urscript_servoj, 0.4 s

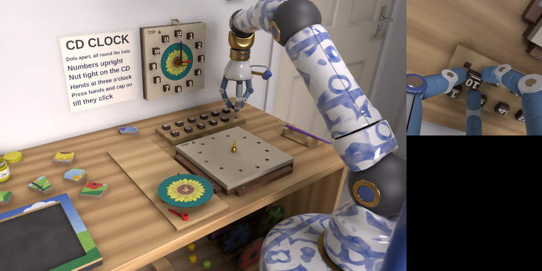R joints -2 42 -29 69 20 74 -112, 605 -134 65, 1 0 -100, 6 100 0, 21, tips 0 -19 146, 16 8 146, -16 8 146. Torso joints 379. Base. Camera -166 559 489, 71 -53 -46, -58 -81 3
servoj([-0.0391, 0.7248, -0.5014, 1.1977, 0.3444, 1.2929, -1.9540])
rq_move(217)
set_thumb([0.000, -0.019, 0.146])
set_index([0.016, 0.008, 0.146])
set_middle([-0.016, 0.008, 0.146])
set_torso([0.379])
set_base([0.000, 0.000, 0.0000])

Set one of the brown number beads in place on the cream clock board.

servoj([-0.2542, 0.5234, -0.5404, 1.4611, 0.2849, 1.2293, -1.8538])
rq_move(244)
set_thumb([0.000, -0.017, 0.145])
set_index([0.013, 0.008, 0.144])
set_middle([-0.013, 0.008, 0.144])
set_base([0.000, 0.000, 0.0002])
